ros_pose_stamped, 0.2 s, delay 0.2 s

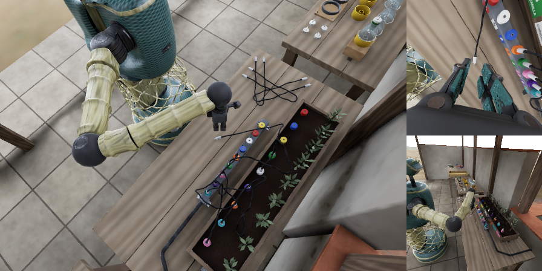R 667 -208 149, 1 1 -100, 58 -81 0, 26. Camera 931 -605 1100, -28 30 -91, 81 59 -5
pose: {position: {x: 0.6665, y: -0.2076, z: 0.1486}, orientation: {x: -0.952, y: -0.305, z: -0.004, w: 0.002}}
gripper: {position: 0.0264}

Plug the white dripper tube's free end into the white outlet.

pose: {position: {x: 0.6576, y: -0.2173, z: 0.1484}, orientation: {x: -0.924, y: -0.383, z: -0.002, w: 0.002}}
gripper: {position: 0.0258}
